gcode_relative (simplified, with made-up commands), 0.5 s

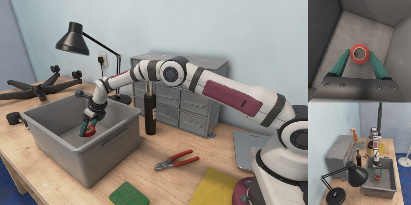R 656 -155 81, 49 -6 -87, -12 -99 0, 60. Camera 231 360 496, 22 -88 -43, -97 -24 -1

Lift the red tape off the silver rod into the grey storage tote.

G91 G1 X6.1 Y1.4 Z-46.1 A0.0 B0.0 C0.0 S54.2
